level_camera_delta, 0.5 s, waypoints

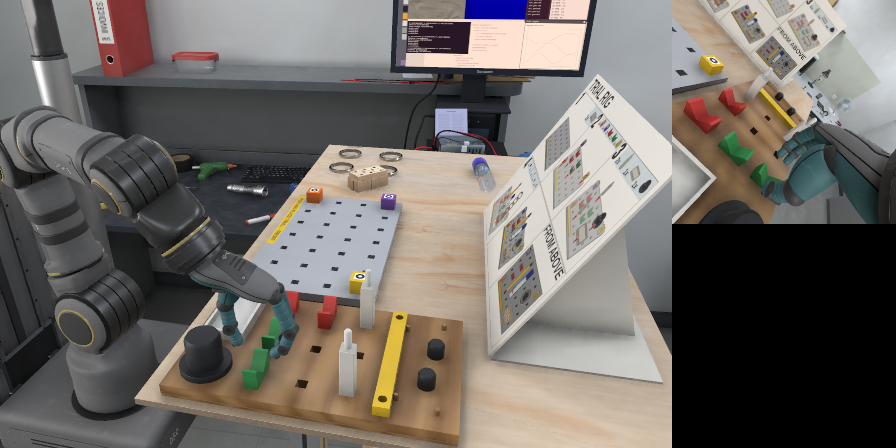R -89 376 474, 0 100 0, 97 0 -23, 35, tips 13 16 104, 17 63 105, 3 63 105. Base. Camera 438, 0 44 90, 100 1 0

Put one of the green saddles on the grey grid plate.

R500518499500498500493t500506499i500496499m500498499 B500500500
